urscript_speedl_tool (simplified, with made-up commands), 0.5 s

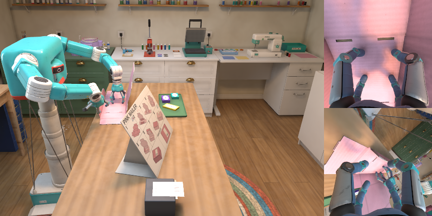R -365 671 1426, -5 71 70, -6 -71 71, 59, tips 0 -36 123, 37 0 123, 0 36 123, -36 0 123. L -301 758 1699, 0 100 0, 67 0 74, 80, tips 0 47 124, 46 0 123, 0 -46 123, -46 0 123. Base. Camera 773, 0 43 90, 100 -1 0

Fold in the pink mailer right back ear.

right: speedl(in_tool([0.009, -0.001, -0.003, 0.00, 0.04, 0.00]), a=5)
right: rq_move(136)
right: set_thumb([0.000, 0.000, 0.000])
right: set_index([0.000, 0.000, 0.000])
right: set_middle([0.000, 0.000, 0.000])
right: set_ring([0.000, 0.000, 0.000])
left: speedl(in_tool([0.000, 0.000, 0.000, 0.00, 0.00, 0.00]), a=5)
left: rq_move(92)
left: set_thumb([0.000, 0.000, 0.000])
left: set_index([0.000, 0.000, 0.000])
left: set_middle([0.000, 0.000, 0.000])
left: set_ring([0.000, 0.000, 0.000])
set_base([0.000, 0.000, 0.000])
